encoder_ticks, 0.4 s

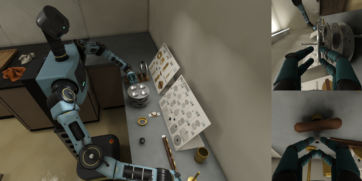R joints 37 58 -49 53 90 -45 -123, 557 -521 42, 46 10 -88, -22 98 0, 13, tips 19 -14 130, 19 16 131, -19 6 127, -19 -6 127. L joints 39 57 -81 69 2 70 45, 446 205 123, 19 -98 -2, 0 2 -100, 14, tips 19 15 131, 19 -15 131, -19 -16 131, -19 16 131. Torso joints 830. Base. Camera 349 -734 945, 8 72 -69, 99 -15 -5
2466,2712,1496,2654,3067,1538,643,13,19,-14,130,19,16,131,-19,6,127,-19,-6,127,2490,2701,1122,2828,2072,2849,2559,14,19,15,131,19,-15,131,-19,-16,131,-19,16,131,830,0,0,2048

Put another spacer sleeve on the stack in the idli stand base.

2456,2836,1498,2914,3028,1482,793,0,19,-4,127,19,0,124,-19,-1,124,-19,0,124,2562,2741,1118,2792,1978,2939,2584,14,19,15,131,19,-15,131,-19,-17,131,-19,16,131,830,0,0,2048
